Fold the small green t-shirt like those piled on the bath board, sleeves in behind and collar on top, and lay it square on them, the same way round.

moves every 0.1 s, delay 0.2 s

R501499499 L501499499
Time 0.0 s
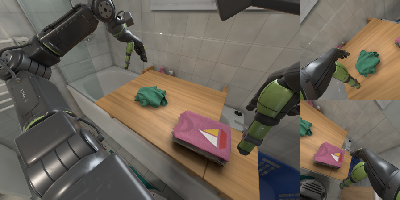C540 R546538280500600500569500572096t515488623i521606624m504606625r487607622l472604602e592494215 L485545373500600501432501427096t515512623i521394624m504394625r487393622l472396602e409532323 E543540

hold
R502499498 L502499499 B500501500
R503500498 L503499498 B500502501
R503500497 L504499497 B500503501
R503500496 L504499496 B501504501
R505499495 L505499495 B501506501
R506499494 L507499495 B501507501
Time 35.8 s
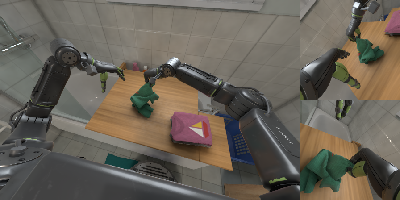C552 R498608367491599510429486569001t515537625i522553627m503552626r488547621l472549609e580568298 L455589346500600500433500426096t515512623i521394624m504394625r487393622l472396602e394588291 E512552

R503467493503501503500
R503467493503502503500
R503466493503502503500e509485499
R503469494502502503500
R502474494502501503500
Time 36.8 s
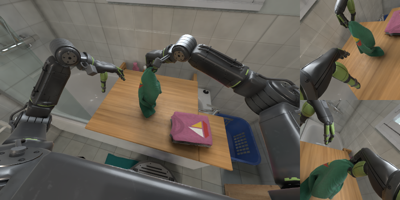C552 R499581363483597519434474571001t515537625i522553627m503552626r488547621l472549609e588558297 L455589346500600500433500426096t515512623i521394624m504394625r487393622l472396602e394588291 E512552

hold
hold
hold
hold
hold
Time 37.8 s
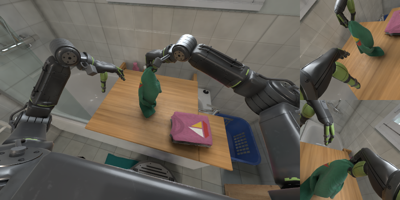C552 R499581363482597519434474571001t515537625i522553627m503552626r488547621l472549609e588558297 L455589346500600500433500426096t515512623i521394624m504394625r487393622l472396602e394588291 E512552

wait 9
R502494498501500501500
R502488497502500501500
R503480497503501502500
R503475496504502504500
R504470495505502505500
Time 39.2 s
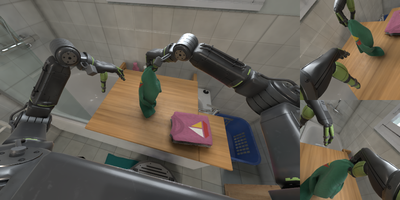C552 R500578363481596521435472570001t515537625i522553627m503552626r488547621l472549609e589557296 L455589346500600500433500426096t515512623i521394624m504394625r487393622l472396602e394588291 E512552

R505467495506502505500
R504465495506502505500e507489497
R504466495506501504500e507486497
R504465495506501505500
R504466494505502505500
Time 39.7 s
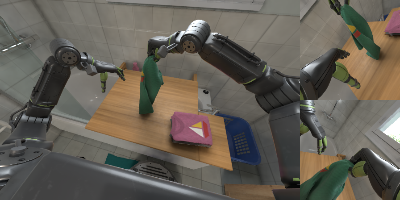C552 R501564362474592529440461570001t515537625i522553627m503552626r488547621l472549609e592553295 L455589346500600500433500426096t515512623i521394624m504394625r487393622l472396602e394588291 E512552

R504465494506502505500
R505466495506502505500
R504469495505502505500
R503473496504501504500
R502480496504501503500
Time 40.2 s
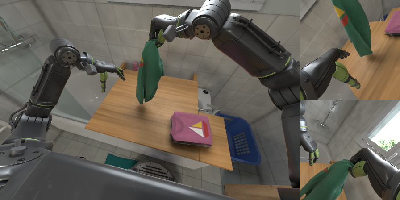C552 R502546360468586540446449566000t515537625i522553627m503552626r488547621l472549609e595548293 L455589346500600500433500426096t515512623i521394624m504394625r487393622l472396602e394588291 E512552

R502485497
R502492497501500501500
hold
hold
hold
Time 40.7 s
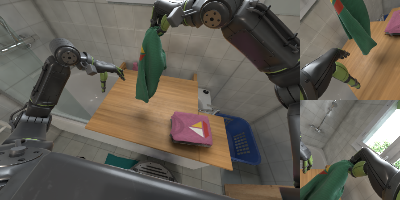C552 R503536359465582545449443565000t515537625i522553627m503552626r488547621l472549609e596545293 L455589346500600500433500426096t515512623i521394624m504394625r487393622l472396602e394588291 E512552

hold
hold
R501499499
hold
hold
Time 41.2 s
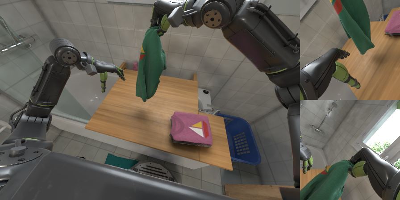C552 R503536359464582545449443564000t515537625i522553627m503552626r488547621l472549609e596545293 L455589346500600500433500426096t515512623i521394624m504394625r487393622l472396602e394588291 E512552

hold
hold
hold
hold
hold
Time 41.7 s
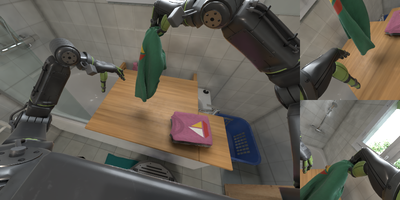C552 R503536359464582545449443564000t515537625i522553627m503552626r488547621l472549609e596545293 L455589346500600500433500426096t515512623i521394624m504394625r487393622l472396602e394588291 E512552

hold
hold
hold
hold
hold
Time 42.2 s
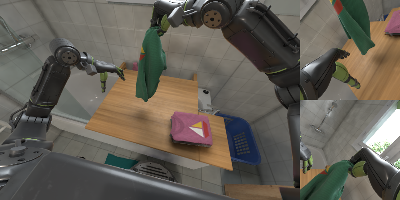C552 R503536359464582545449443564000t515537625i522553627m503552626r488547621l472549609e596545293 L455589346500600500433500426096t515512623i521394624m504394625r487393622l472396602e394588291 E512552

hold
hold
hold
hold
hold
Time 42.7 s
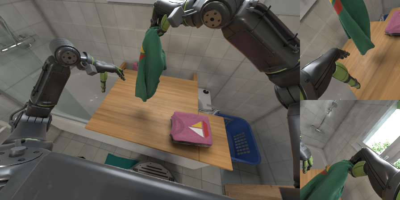C552 R503536359464582545449443564000t515537625i522553627m503552626r488547621l472549609e596545293 L455589346500600500433500426096t515512623i521394624m504394625r487393622l472396602e394588291 E512552

hold
hold
hold
hold
hold
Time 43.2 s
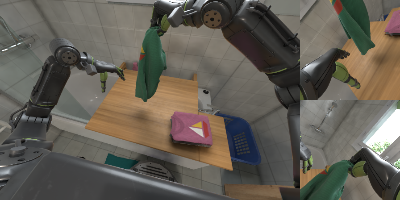C552 R503536359464582545449443564000t515537625i522553627m503552626r488547621l472549609e596545293 L455589346500600500433500426096t515512623i521394624m504394625r487393622l472396602e394588291 E512552

R502499497500499500500 L502498499500500499500
R503499497500497499500 L503497499501500498500
R504500496500494499500 L503495498502501498500
R505500495500491498500 L504494497504501497500
R507501494499489497500 L505493498504501496500
R507500493499488497500 L506492498504501495500
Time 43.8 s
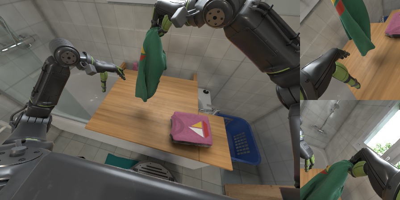C552 R504536358463583543446444562000t515537625i522553627m503552626r488547621l472549609e597546292 L455588346502600502433503426096t515512623i521394624m504394625r487393622l472396602e394588291 E512552

R507501493499488497500 L506492498505502495500
R507501494499488497500 L506492497505502495500
R506500493499488497500 L506493497505501495500
R506501493498487497500 L506492498505501495500
R507501493498487497500 L505493498504501496500
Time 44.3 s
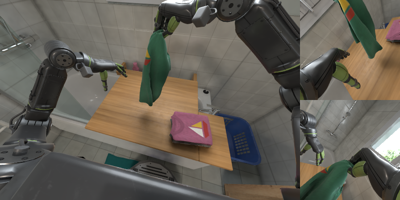C552 R507538355460585533430448550000t515537625i522553627m503552626r488547621l472549609e599547291 L458585346511599510431515429096t515512623i521394624m504394625r487393622l472396602e394591289 E512552

R507501493499488497500 L506493498504502496500
R506501493499488497500 L506492498505502495500
R506501493499488497500 L506492497505501495500
R506501493499488497500 L506492497505501495500
R506501494499488496500e493496504 L506493498505501495500
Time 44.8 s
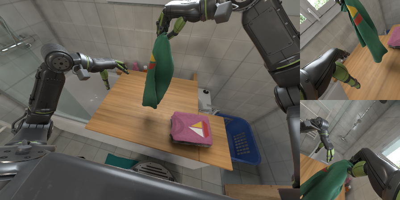C552 R510539352459588522418453533000t516537625i522553627m503552626r488547621l472549609e597549292 L461581346520596518431527432096t515512623i521394624m504394625r487393622l472396602e394593287 E512552

R506501494499487496500e492496504 L506493498505502495500
R507501493499487497500e492495505 L506493498505502495500
R507502493498488497500e492498504 L506493497504501495500
R506500493499488497500 L506491498505501495500
R506502493499488496500 L506494498504502496500
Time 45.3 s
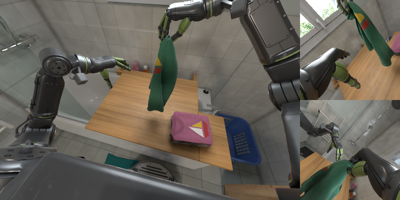C552 R513541348460591509409460512000t516537625i522553627m503552626r488547621l472549609e593548295 L465578346530592526433540438096t515512623i521394624m504394625r487393622l472396602e396598284 E512552

R506500493499488496500 L505493498505502496500
R505500493498488497500 L506493498505501495500
R505501493498488497500 L506493497505501495500e509510498
R505501493499489497500 L505493498504501496500
R505501494500490497500 L505494498503501496500
